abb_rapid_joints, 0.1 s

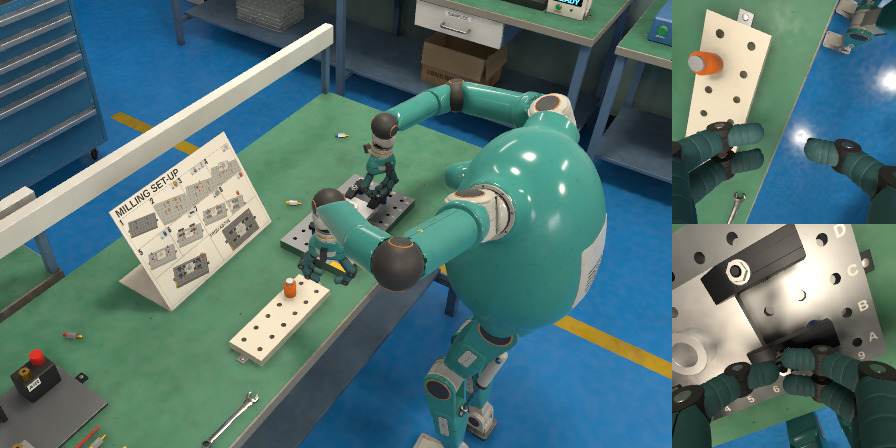R joints 76 33 -65 103 76 -95 -165, 401 -27 89, 3 0 -100, -39 -92 -1, 1, tips 0 -12 131, 12 6 131, -12 6 130. L joints 78 113 -79 133 -80 73 -126, 278 401 164, 1 0 -100, -95 -30 -1, 30, tips 0 24 130, 12 -23 131, -12 -23 131. Torso joints 489. Base. Camera -353 1303 1311, 42 -62 -66, -82 -57 1
T_ROB_R: MoveAbsJ [76.3,33.4,-64.8,103.0,75.8,-95.0,-165.3], vmax, fine, tool0;
T_ROB_R: g_MoveTo 1.5;
T_ROB_R: Set_thumb [0.0,-12.4,130.6];
T_ROB_R: Set_index [11.5,6.1,130.6];
T_ROB_R: Set_middle [-11.5,6.3,130.4];
T_ROB_L: MoveAbsJ [78.4,113.5,-79.4,132.8,-79.9,72.9,-126.4], vmax, fine, tool0;
T_ROB_L: g_MoveTo 30.4;
T_ROB_L: Set_thumb [0.0,24.4,129.9];
T_ROB_L: Set_index [11.5,-23.2,130.7];
T_ROB_L: Set_middle [-11.5,-23.1,130.5];
Set_torso [488.9];
Set_base [0.0,0.0,0.0];

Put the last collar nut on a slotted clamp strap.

T_ROB_R: MoveAbsJ [76.1,33.3,-65.0,102.9,75.6,-94.8,-165.4], vmax, fine, tool0;
T_ROB_R: g_MoveTo 0.0;
T_ROB_R: Set_thumb [0.0,-8.2,128.1];
T_ROB_R: Set_index [11.5,3.3,128.6];
T_ROB_R: Set_middle [-11.5,3.5,128.8];
T_ROB_L: g_MoveTo 30.3;
T_ROB_L: Set_thumb [0.0,24.3,129.9];
T_ROB_L: Set_index [11.5,-23.9,130.6];
T_ROB_L: Set_middle [-11.5,-23.4,131.2];
Set_base [0.1,0.1,0.0];
